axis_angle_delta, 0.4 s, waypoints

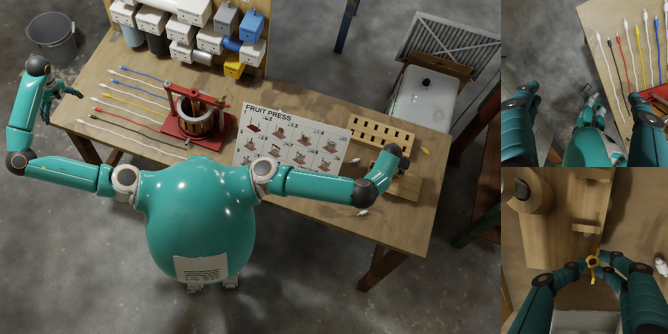R 133 -695 35, 0 1 -100, -97 26 0, 6, tips 0 -3 143, 12 25 146, -12 15 145. L 361 469 314, 1 0 -100, 64 -77 1, 126, tips 0 75 145, 12 -74 147, -12 -74 147. Base. Camera -621 -98 1771, 44 -5 -90, -7 -100 3

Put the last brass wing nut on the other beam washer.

right position: -0.1 0.0 0.4; rotation: 0.41 0.06 -0.91 0.1; gripper: 0.0; thumb: 0.0 2.0 -1.3; index: 0.0 -2.7 -1.0; middle: 0.0 -1.4 -0.6
left position: 0.0 0.0 0.1; rotation: -0.28 -0.94 0.18 0.1
base: 0.0 0.0 0.0
